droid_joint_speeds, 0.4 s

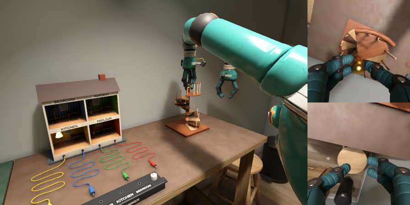R joints 108 92 -72 117 104 -89 48, 447 -300 937, 0 0 -100, 100 4 0, 30, tips 0 -24 145, 12 23 146, -12 23 146. L joints 144 23 -104 53 -51 86 151, 559 -73 1012, 0 -1 -100, -12 99 -1, 19, tips 0 19 145, 12 -18 146, -12 -17 146. Torso joints 392. Base. Camera 99 666 1183, 66 -69 -29, -73 -69 -2

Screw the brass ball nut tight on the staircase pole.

[0.00, 0.00, 0.00, 0.00, 0.00, 0.00, 0.00, 0.76, 0.000, 0.000, 0.000, 0.000, 0.000, 0.000, 0.000, 0.000, 0.000, 0.00, -0.02, -0.01, -0.04, 0.02, 0.03, 0.07, 0.93, 0.000, -0.010, 0.000, 0.000, 0.016, 0.000, 0.000, 0.014, 0.000, 0.000, 0.000, 0.000, 0.000]
